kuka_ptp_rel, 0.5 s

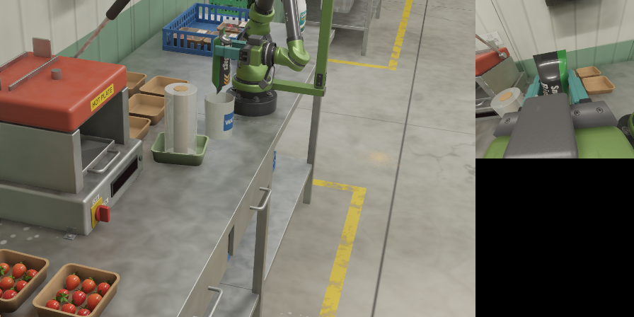R joints -51 14 -15 131 -110 138 96, 241 -35 275, 0 -100 1, -100 0 0, 50. Camera 2090 504 938, -86 -22 -47, -27 96 4

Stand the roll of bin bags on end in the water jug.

PTP_REL {A1 5.86, A2 13.05, A3 7.04, A4 0.23, A5 10.58, A6 -9.95, A7 18.28}
GRIP(39.9)
